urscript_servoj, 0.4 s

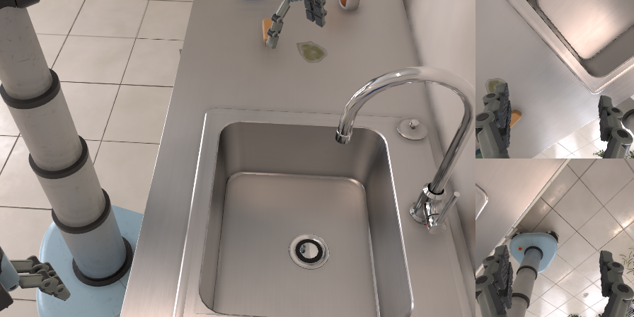R joints 29 0 86 0 -115 0, 515 -241 1100, 0 0 -100, 0 -100 0, 104. L joints -8 62 114 61 -93 21, 333 455 1116, 0 0 -100, 0 -100 0, 104. Torso joints 703. Camera 900 -191 1726, -49 42 -76, 66 76 0
servoj([0.5141, 0.0000, 1.4967, 0.0000, -2.0100, 0.0000]) # right
rq_move(0) # right
servoj([-0.1444, 1.0809, 1.9896, 1.0643, -1.6282, 0.3676]) # left
rq_move(0) # left
set_torso([0.703])

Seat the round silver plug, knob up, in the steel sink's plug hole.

servoj([0.5179, -0.0005, 1.4966, -0.0008, -2.0140, -0.0001]) # right
servoj([-0.1406, 1.0833, 1.9892, 1.0681, -1.6310, 0.3678]) # left
set_torso([0.692])
